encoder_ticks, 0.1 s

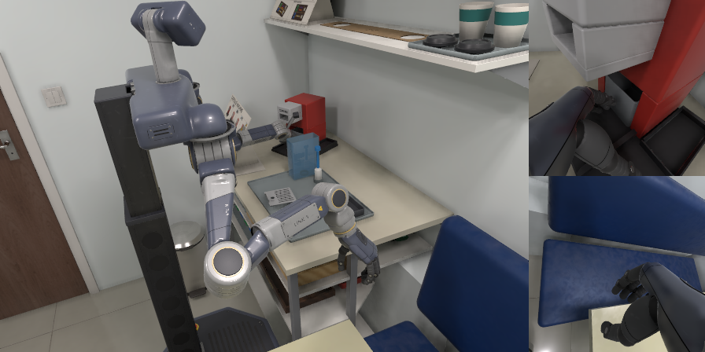R joints 97 62 -97 112 43 -81 50, 364 -403 114, -22 11 -97, 79 -56 -25, 44, tips 15 17 124, 21 76 126, 4 77 125, -12 77 122, -27 79 109. L joints 47 39 -43 55 -17 -46 112, 634 526 57, 67 2 -74, 3 -100 -1, 96, tips 15 13 123, 21 -105 125, 4 -106 125, -13 -107 122, -28 -105 102. Torso joints 627. Base. Camera -51 -1045 827, 26 84 -48, 94 -34 -9
3155,2755,948,3325,2538,1124,2620,44,15,17,124,21,76,126,4,77,125,-12,77,122,-27,79,109,2582,2490,1561,2671,1859,1520,3318,96,15,13,123,21,-105,125,4,-106,125,-13,-107,122,-28,-105,102,627,0,0,2048

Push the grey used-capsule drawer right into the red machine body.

3155,2755,948,3325,2538,1124,2620,45,15,17,124,21,77,126,4,77,125,-12,77,122,-27,79,109,2579,2494,1562,2665,1860,1521,3319,96,15,13,123,21,-106,124,4,-107,125,-12,-106,122,-28,-104,102,627,0,0,2048
